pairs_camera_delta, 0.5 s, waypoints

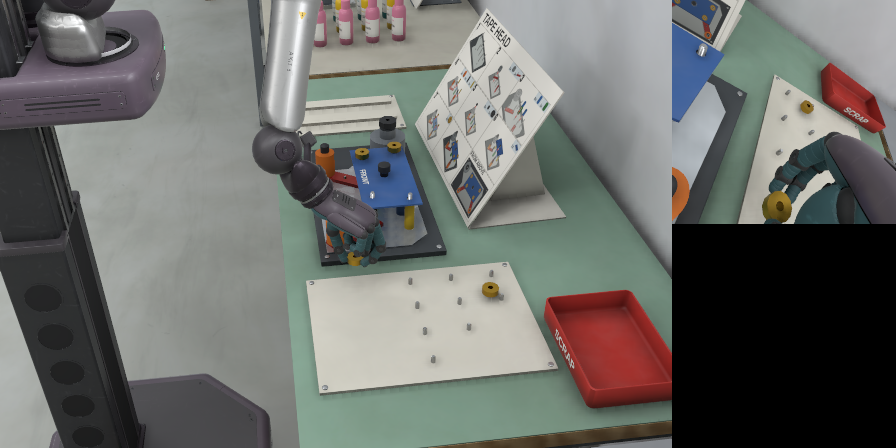R 33 53 1298, 4 82 57, 99 5 -13, 20, tips 15 28 124, 24 63 126, 6 63 125, -10 40 59, -21 40 54. Base. Camera 845, -3 -82 -57

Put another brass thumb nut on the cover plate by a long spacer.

position x=+70 y=-105 z=+51 rotation rx=-1.0 ry=-19.4 rz=-13.4 grip=-15 thumb thumb_x=+1 thumb_y=+8 thumb_z=-2 index index_x=-1 index_y=-6 index_z=-2 middle middle_x=+0 middle_y=-3 middle_z=-1 ring ring_x=+0 ring_y=+1 ring_z=-3 little little_x=+0 little_y=+1 little_z=-2 | base forward=+0 left=+0 turn_left=+0.0
